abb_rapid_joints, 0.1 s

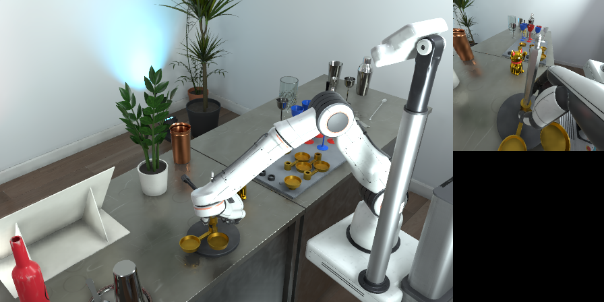R joints -63 29 103 -67 92 150, 452 356 99, 46 3 -89, 6 -100 0, 26, tips 22 33 177, 22 99 178, 9 61 105, -14 58 92, -31 56 84. Torso joints 585. Base. Camera -532 1072 1115, 67 -52 -53, -61 -79 0
MoveAbsJ [-62.7,29.0,102.6,-67.1,92.0,150.4], vmax, fine, tool0;
g_MoveTo 25.6;
Set_thumb [21.5,33.5,176.5];
Set_index [21.6,99.4,178.1];
Set_middle [9.0,61.2,105.2];
Set_ring [-13.8,57.8,91.8];
Set_little [-30.9,56.1,84.1];
Set_torso [584.9];
Set_base [0.0,0.0,0.0];

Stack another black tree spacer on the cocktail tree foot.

MoveAbsJ [-62.7,26.9,102.0,-67.9,94.7,147.5], vmax, fine, tool0;
g_MoveTo 25.7;
Set_thumb [21.3,33.3,176.6];
Set_index [21.3,98.6,178.0];
Set_middle [8.9,61.5,105.6];
Set_ring [-13.8,56.8,93.8];
Set_little [-30.7,56.3,83.9];
Set_base [-0.1,0.0,0.0];
